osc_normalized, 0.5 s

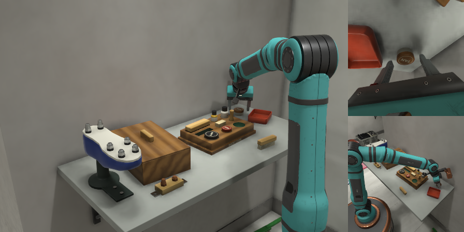R 743 -197 33, 39 -24 -89, 52 86 0, 70. Camera -588 658 640, 86 -34 -38, -38 -92 -2

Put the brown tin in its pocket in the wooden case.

[0.000, 0.002, -0.010, 0.000, 0.000, 0.000, 0.45]
